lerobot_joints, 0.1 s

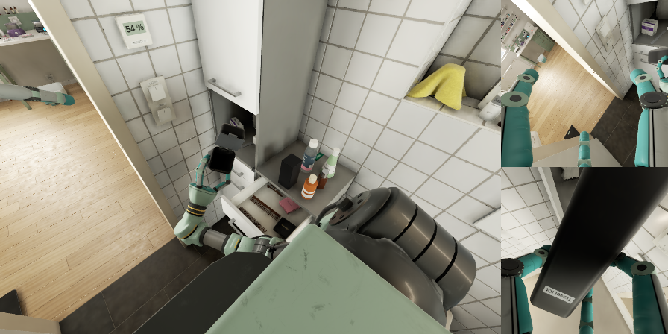R joints 18 2 -26 67 -79 -116 78, 509 -284 189, 31 -74 60, 65 63 43, 71, tips 0 -58 146, 29 22 145, -29 23 146. L joints 121 31 -91 115 -134 80 -53, 561 32 508, 75 -33 -57, -48 -86 -14, 142, tips 0 82 147, 71 -41 147, -71 -41 147. Torso joints 463. Camera 84 -53 663, 50 -47 -73, -68 -73 0
{"right_j1.pos": 18.1, "right_j2.pos": 1.5, "right_j3.pos": -25.7, "right_j4.pos": 66.8, "right_j5.pos": -78.9, "right_j6.pos": -116.0, "right_j7.pos": 77.6, "right_grip.pos": 50, "right_thumb_x.pos": 0.0, "right_thumb_y.pos": -57.9, "right_thumb_z.pos": 145.5, "right_index_x.pos": 29.4, "right_index_y.pos": 21.6, "right_index_z.pos": 145.5, "right_middle_x.pos": -28.8, "right_middle_y.pos": 22.7, "right_middle_z.pos": 145.6, "left_j1.pos": 120.6, "left_j2.pos": 31.3, "left_j3.pos": -91.1, "left_j4.pos": 114.9, "left_j5.pos": -133.6, "left_j6.pos": 80.1, "left_j7.pos": -52.9, "left_grip.pos": 100, "left_thumb_x.pos": 0.0, "left_thumb_y.pos": 82.0, "left_thumb_z.pos": 146.6, "left_index_x.pos": 71.1, "left_index_y.pos": -41.0, "left_index_z.pos": 146.5, "left_middle_x.pos": -71.1, "left_middle_y.pos": -41.0, "left_middle_z.pos": 146.6, "t1.pos": 462.9}

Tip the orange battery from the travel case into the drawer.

{"right_j1.pos": 16.6, "right_j2.pos": -0.4, "right_j3.pos": -21.2, "right_j4.pos": 62.0, "right_j5.pos": -79.2, "right_j6.pos": -117.0, "right_j7.pos": 104.6, "right_grip.pos": 40, "right_thumb_x.pos": 0.0, "right_thumb_y.pos": -26.2, "right_thumb_z.pos": 141.5, "right_index_x.pos": 16.2, "right_index_y.pos": 0.9, "right_index_z.pos": 138.4, "right_middle_x.pos": -11.9, "right_middle_y.pos": -4.9, "right_middle_z.pos": 134.6, "left_j1.pos": 120.6, "left_j2.pos": 31.5, "left_j3.pos": -91.1, "left_j4.pos": 114.9, "left_j5.pos": -133.4, "left_j6.pos": 80.1, "left_j7.pos": -53.2, "left_grip.pos": 100, "left_thumb_x.pos": 0.0, "left_thumb_y.pos": 82.0, "left_thumb_z.pos": 146.6, "left_index_x.pos": 71.1, "left_index_y.pos": -41.0, "left_index_z.pos": 146.5, "left_middle_x.pos": -71.1, "left_middle_y.pos": -41.0, "left_middle_z.pos": 146.5, "t1.pos": 462.9}
